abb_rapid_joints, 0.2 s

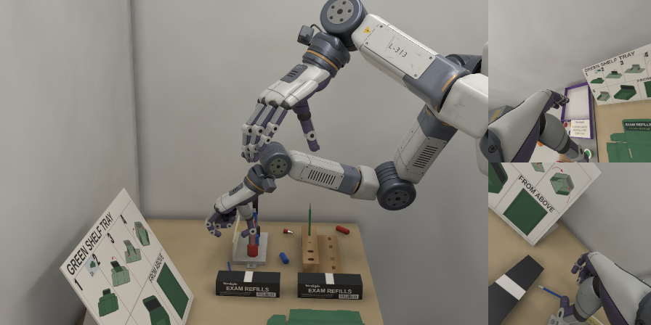R joints 5 29 14 98 17 -73 12, 519 -488 102, -2 -6 -100, 93 -38 0, 30, tips 17 15 110, 16 78 109, 7 43 74, -10 41 66, -21 39 60. L joints 91 12 -66 83 53 -98 61, 625 -8 452, 0 0 -100, -100 0 0, 96, tips 15 12 123, 21 -106 124, 4 -106 125, -13 -107 122, -28 -104 102. Torso joints 851. Base. Camera 1090 915 718, -38 -88 -27, -92 40 0
T_ROB_R: MoveAbsJ [5.4,29.1,14.0,97.9,16.6,-73.3,11.8], vmax, fine, tool0;
T_ROB_R: g_MoveTo 30.5;
T_ROB_R: Set_thumb [16.7,15.1,109.6];
T_ROB_R: Set_index [16.1,77.7,109.5];
T_ROB_R: Set_middle [6.5,43.4,73.8];
T_ROB_R: Set_ring [-9.7,40.5,65.9];
T_ROB_R: Set_little [-21.3,39.2,59.6];
T_ROB_L: MoveAbsJ [91.3,11.8,-66.3,82.9,53.2,-98.3,60.9], vmax, fine, tool0;
T_ROB_L: g_MoveTo 96.0;
T_ROB_L: Set_thumb [15.1,12.0,123.1];
T_ROB_L: Set_index [21.1,-105.7,124.2];
T_ROB_L: Set_middle [4.0,-106.2,125.3];
T_ROB_L: Set_ring [-12.5,-106.9,121.5];
T_ROB_L: Set_little [-28.1,-104.4,102.2];
Set_torso [851.4];
Set_base [0.0,0.0,0.0];

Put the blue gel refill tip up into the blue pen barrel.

T_ROB_R: MoveAbsJ [3.5,28.6,12.1,92.2,16.3,-64.9,8.3], vmax, fine, tool0;
T_ROB_R: g_MoveTo 17.1;
T_ROB_R: Set_thumb [16.7,25.1,106.6];
T_ROB_R: Set_index [17.1,67.7,107.5];
T_ROB_R: Set_middle [6.5,43.4,73.9];
T_ROB_R: Set_ring [-9.7,40.6,66.1];
T_ROB_R: Set_little [-20.7,39.1,59.2];
Set_base [0.0,0.1,0.0];
